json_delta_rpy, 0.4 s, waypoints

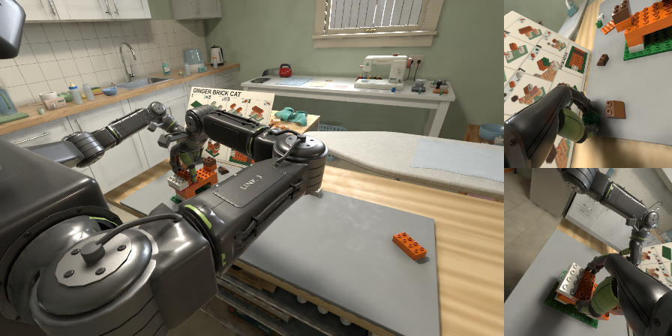R 430 119 101, -1 2 -100, 19 98 1, 57, tips 14 11 124, 24 83 125, 7 83 125, -10 43 56, -22 41 51. L 627 298 30, 1 -3 -100, -48 88 -3, 27, tips 15 -26 125, 24 -68 126, 6 -68 126, -10 -40 67, -21 -39 60. Base. Camera 0 -407 490, 72 47 -51, 52 -86 -6

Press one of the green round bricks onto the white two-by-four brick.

{"right": {"position": {"x": 0.0, "y": 0.0, "z": -12.0}, "rotation": {"roll": 0.0, "pitch": 0.1, "yaw": 0.5}, "grip": 0.44, "thumb": {"thumb_x": 4.1, "thumb_y": 40.8, "thumb_z": -10.9}, "index": {"index_x": -1.6, "index_y": -21.5, "index_z": -3.7}, "middle": {"middle_x": -1.5, "middle_y": -21.8, "middle_z": -5.8}, "ring": {"ring_x": -0.1, "ring_y": 0.3, "ring_z": -0.2}, "little": {"little_x": 0.7, "little_y": -0.8, "little_z": 0.7}}, "left": {"position": {"x": 0.0, "y": 0.0, "z": 25.0}, "rotation": {"roll": 0.6, "pitch": -0.1, "yaw": 0.4}, "grip": 0.09, "thumb": {"thumb_x": 4.6, "thumb_y": -39.1, "thumb_z": -17.4}, "index": {"index_x": -2.9, "index_y": 19.2, "index_z": -6.5}, "middle": {"middle_x": -0.9, "middle_y": 19.1, "middle_z": -8.6}, "ring": {"ring_x": 0.0, "ring_y": 0.0, "ring_z": -4.7}, "little": {"little_x": 1.0, "little_y": -0.5, "little_z": -4.0}}, "base": {"forward": 0.0, "left": 0.8, "turn_left": 0.0}}
